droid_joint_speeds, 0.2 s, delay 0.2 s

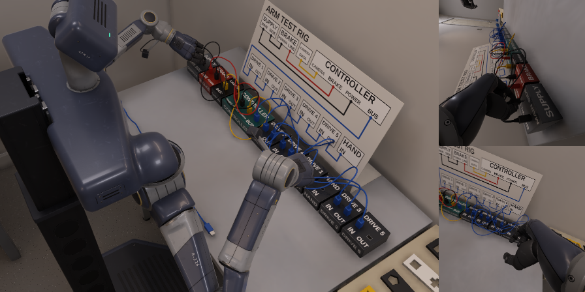R joints 87 67 -56 123 84 -89 33, 385 -274 233, 0 34 -94, 100 1 0, 15, tips 15 26 124, 15 68 126, 6 43 74, -10 40 66, -21 39 59. L joints 75 54 -62 65 104 -75 -131, 551 414 78, 74 -6 -67, -1 99 -10, 0, tips 14 -36 124, 16 -57 125, 7 -45 63, -10 -43 56, -22 -42 51. Torso joints 537. Base. Camera -115 -774 1117, 35 57 -74, 85 -53 0

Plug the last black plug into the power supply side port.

[0.00, 0.00, 0.00, 0.00, 0.00, 0.00, 0.00, 0.85, 0.000, 0.000, 0.000, 0.000, 0.000, 0.000, 0.000, 0.000, 0.000, 0.000, 0.000, 0.000, 0.000, 0.000, 0.000, -0.01, -0.03, 0.00, -0.05, -0.01, 0.00, -0.06, 1.00, 0.000, 0.000, 0.000, 0.000, 0.000, 0.000, 0.000, 0.000, 0.000, 0.000, 0.000, 0.000, 0.000, 0.000, 0.000, 0.000, 0.000, 0.000, 0.00]
